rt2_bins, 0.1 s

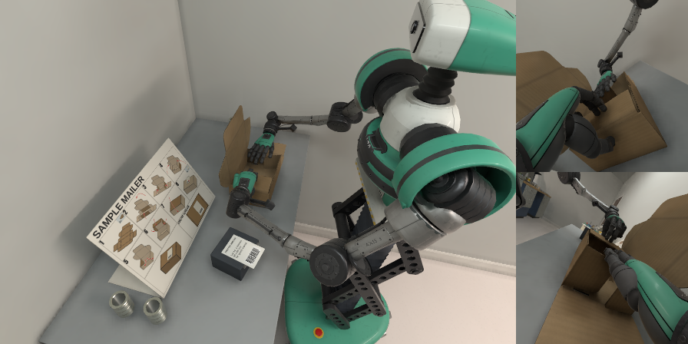R 362 -353 14, 8 53 -84, 31 79 53, 28, tips 49 106 75, 26 143 97, 5 153 102, -18 145 97, -40 122 86. L 410 -139 87, -6 -50 -87, 10 86 -50, 46, tips 15 -18 124, 24 -79 125, 6 -79 125, -10 -41 62, -21 -39 56. Base. Camera 370 601 878, 2 -72 -69, -100 -4 2

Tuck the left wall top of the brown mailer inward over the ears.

0 128 128 128 128 128 128 179 128 128 128 128 128 128 128 128 128 128 128 128 128 128 128 128 128 125 140 127 127 157 128 127 128 128 128 128 128 128 128 128 128 128 128 128 128 128 128 128
